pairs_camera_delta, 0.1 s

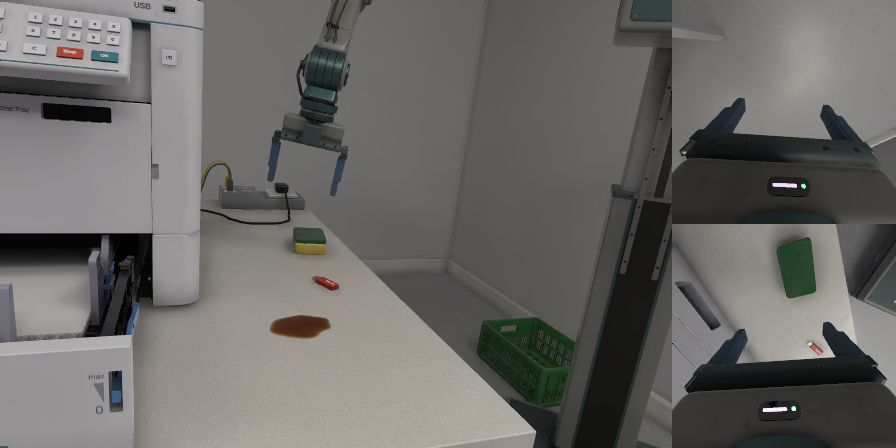R -63 -80 916, -22 93 28, 97 22 3, 110. L 514 143 205, -9 96 25, 88 19 -43, 110. Camera 315, 9 -96 -25

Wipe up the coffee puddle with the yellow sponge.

R: position x=+4 y=+25 z=+45 rotation rx=+3.2 ry=-3.6 rz=-4.9 | L: position x=+0 y=+0 z=+0 rotation rx=+0.0 ry=+0.0 rz=+0.1
